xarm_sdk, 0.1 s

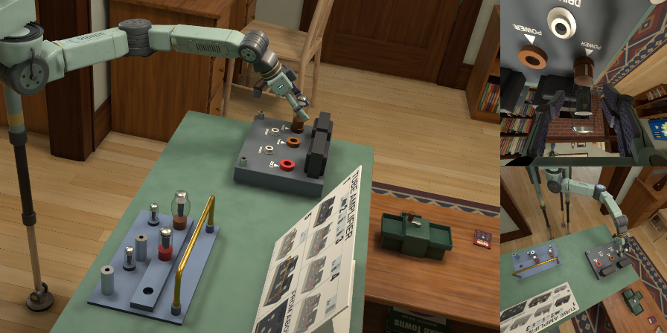R 925 316 123, 63 20 -75, -30 95 0, 64. Base. Camera 1063 -1277 960, -14 82 -55, 97 24 11
arm.set_servo_cartesian([925.1, 315.7, 123.4, -179.8, 41.5, -162.5])
arm.set_gripper_position(450)
base.move(0.0, 0.0, 0.0)

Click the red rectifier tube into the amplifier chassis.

arm.set_servo_cartesian([922.2, 314.9, 126.3, -179.8, 41.5, -162.4])
base.move(0.1, -0.1, 0.0)
